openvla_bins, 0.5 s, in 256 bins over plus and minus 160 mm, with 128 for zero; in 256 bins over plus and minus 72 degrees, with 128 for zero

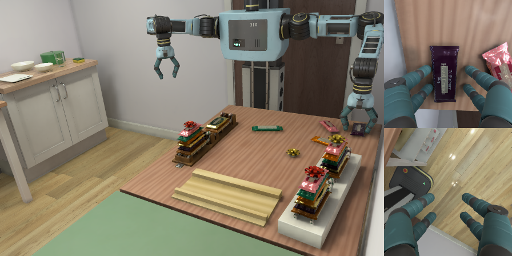R -112 -248 1481, 9 91 41, -99 13 -7, 44, tips 19 -30 131, 19 31 132, -19 29 131, -19 -29 131. L 609 -6 1178, 8 91 41, -87 -13 48, 55, tips 18 36 131, 19 -36 131, -19 -35 131, -19 36 131. Base. Camera 544, -8 -91 -41

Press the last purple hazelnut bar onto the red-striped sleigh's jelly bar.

128 128 128 128 128 128 100 128 128 128 128 128 128 128 128 128 128 128 128 132 131 128 129 128 128 65 128 124 128 128 133 128 128 133 128 128 123 128 128 128 128
